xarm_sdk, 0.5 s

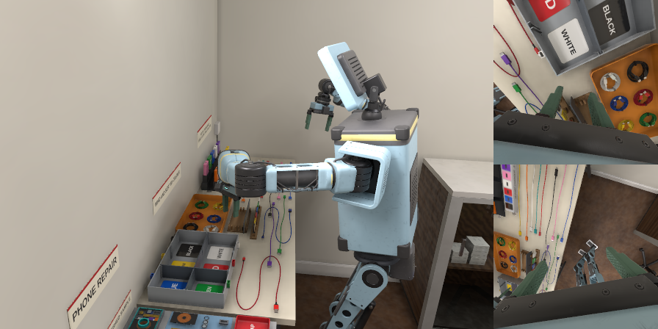R 346 -432 341, 9 15 -98, -63 -76 -17, 110. L 468 226 139, 0 0 -100, 95 -31 0, 48. Base. Camera -210 1465 872, 42 -84 -35, -89 -45 3
right.set_servo_cartesian([345.5, -431.8, 341.0, -170.1, 1.4, -39.6])
right.set_gripper_position(850)
left.set_servo_cartesian([468.5, 225.6, 138.7, 179.9, -0.1, 72.0])
left.set_gripper_position(369)
base.move(0.0, 0.0, 0.0)

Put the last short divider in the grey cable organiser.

right.set_servo_cartesian([345.7, -431.8, 340.5, -170.1, 1.4, -39.6])
left.set_servo_cartesian([482.8, 114.4, 149.7, 180.0, 0.2, 92.5])
left.set_gripper_position(427)
